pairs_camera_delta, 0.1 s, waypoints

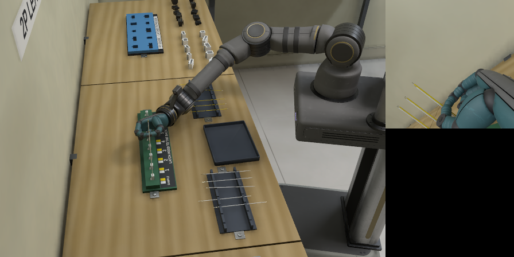R -117 24 1162, 13 53 -84, -99 14 -6, 0, tips 16 33 90, 16 42 92, 6 36 58. Base. Camera 1647, 0 -78 -63

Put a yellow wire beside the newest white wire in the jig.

position x=+0 y=+0 z=+1 rotation rx=-0.5 ry=+0.1 rz=+0.0 grip=+1 thumb thumb_x=+0 thumb_y=-5 thumb_z=+0 index index_x=+0 index_y=+6 index_z=+0 middle middle_x=+0 middle_y=+0 middle_z=+1 | base forward=+0 left=+0 turn_left=+0.0
